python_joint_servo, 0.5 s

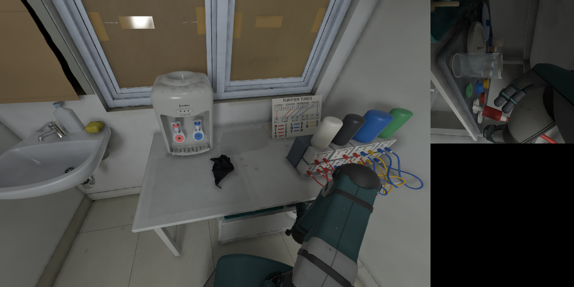R joints 29 63 131 -83 -50, 468 -247 575, 30 -70 -65, 95 17 26, 30, tips 15 24 124, 21 69 125, 4 70 125. Torso joints 437. Base. Camera 22 190 1397, 73 15 -66, 20 -98 0
arm.servo_j([0.511, 1.091, 2.289, -1.442, -0.876])
arm.gripper.move(0.030)
arm.move_thumb(0.015, 0.024, 0.124)
arm.move_index(0.021, 0.069, 0.125)
arm.move_middle(0.004, 0.070, 0.125)
torso.move(0.437)
base.move(0.000, 0.000, 0.000)

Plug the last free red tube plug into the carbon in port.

arm.servo_j([0.511, 1.090, 2.284, -1.438, -0.864])
arm.gripper.move(0.012)
arm.move_thumb(0.015, 0.034, 0.125)
arm.move_index(0.021, 0.061, 0.125)
arm.move_middle(0.004, 0.059, 0.125)
